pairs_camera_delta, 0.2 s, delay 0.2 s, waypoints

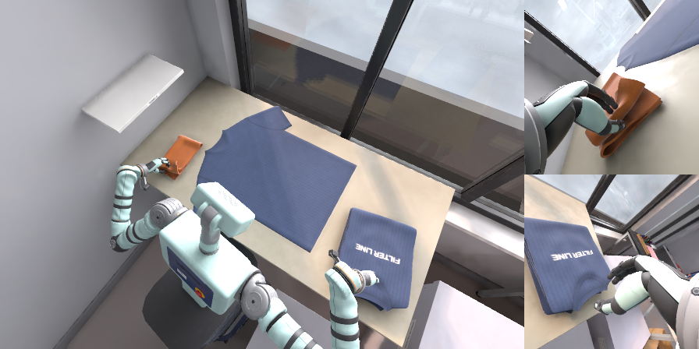R 309 335 839, 3 46 89, 100 -6 -1, 43, tips 13 12 104, 18 67 105, 3 67 105. L -474 -31 1289, 23 20 95, -58 82 -3, 22, tips 12 -21 105, 18 -56 105, 4 -56 105. Base. Camera 1151, -3 -46 -89

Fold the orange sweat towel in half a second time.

R: position x=+0 y=+0 z=+0 rotation rx=+0.1 ry=-0.1 rz=-0.1 grip=-1 thumb thumb_x=+0 thumb_y=+0 thumb_z=+0 middle middle_x=+0 middle_y=+0 middle_z=+0 | L: position x=-3 y=+1 z=-2 rotation rx=-3.9 ry=-1.7 rz=+3.2 grip=+9 thumb thumb_x=+1 thumb_y=+3 thumb_z=+0 index index_x=+0 index_y=-9 index_z=+0 middle middle_x=+0 middle_y=-5 middle_z=+0 | base forward=+0 left=+0 turn_left=+0.0
